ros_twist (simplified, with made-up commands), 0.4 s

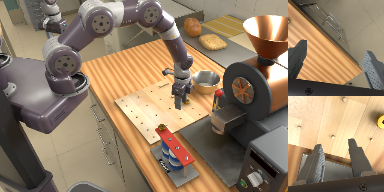R 398 -464 94, -2 1 -100, 100 -10 -2, 42. L 336 100 315, 0 0 -100, 0 100 0, 94. Base. Camera -425 -744 847, 68 38 -63, 44 -89 -7

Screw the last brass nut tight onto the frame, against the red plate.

right_twist: {linear: {x: 0.190, y: -0.001, z: -0.081}, angular: {x: 0.00, y: -0.01, z: 1.38}}
right_gripper: {position: 0.042}
left_twist: {linear: {x: 0.000, y: 0.000, z: 0.000}, angular: {x: 0.00, y: 0.00, z: 0.00}}
left_gripper: {position: 0.094}
cmd_vel: {linear: {x: 0.000, y: 0.000}, angular: {z: 0.000}}
